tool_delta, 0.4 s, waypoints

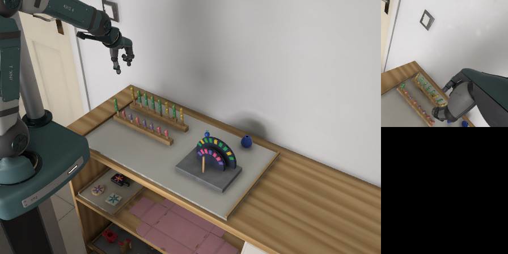R -230 741 1280, 0 100 0, 49 0 87, 26, tips 15 18 124, 15 76 125, 6 43 75. Base. Camera 1075, 0 62 79, 100 0 0

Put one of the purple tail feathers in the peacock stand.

R500499600500500500499t500500500i500500500m500500499 B500500500
